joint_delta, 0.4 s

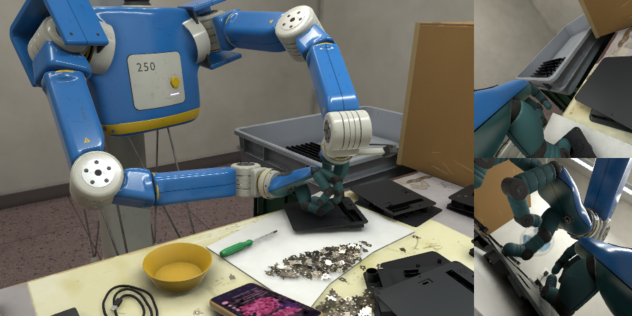R joints 38 17 -67 88 -59 -68 93, 634 49 792, 87 1 -49, 49 8 87, 0, tips 20 39 103, 18 62 108, 6 34 76. L joints 94 20 -118 53 -59 105 2, 565 150 781, -7 16 -98, 76 -63 -16, 35, tips 15 -10 115, 15 -84 116, 6 -34 76. Torso joints 502. Base. Camera 1022 -606 1155, -67 66 -33, 70 71 0

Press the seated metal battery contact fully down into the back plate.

R501499500496499501502500t501499501i500500500m500501499 L494492499486498503495500t500500500i500500500m500499499 B500500500
